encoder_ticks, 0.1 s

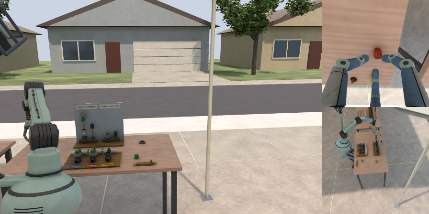R joints -28 46 64 -6 60 -31, 538 300 61, 0 0 -100, 47 88 0, 37, tips 0 -26 147, 23 13 147, -23 13 147. Torso joints 160. Base. Camera -1206 -464 685, 97 -8 -23, -9 -100 -1
1726,2573,2780,1975,2727,1698,37,0,-26,147,23,13,147,-23,13,147,160,0,0,2048

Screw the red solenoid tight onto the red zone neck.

1721,2574,2791,1973,2716,1702,37,0,-27,147,23,13,147,-23,14,147,160,0,0,2048
